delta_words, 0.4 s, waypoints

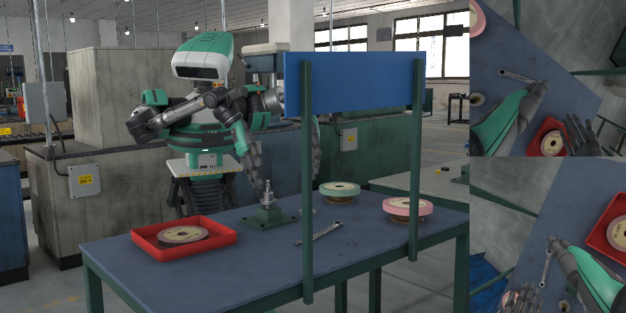R 101 216 1278, 91 38 17, -27 84 -47, 28, tips 55 104 75, 27 144 97, 4 150 107, -18 145 98, -39 120 88. L 150 209 1320, -80 37 -47, -50 -85 18, 30, tips 56 -104 75, 27 -143 97, 4 -154 102, -17 -145 98, -40 -123 85. Base. Camera 475, -1 17 99, 100 4 0

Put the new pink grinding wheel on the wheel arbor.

R right 16 down 2 near 2 cw 1 open 1t500500500i500500499m500503496r500500500l499502497 L right 94 down 7 near 7 cw 2 open 1t501500500i500500500m500500500r500500500l500500500 B500500500
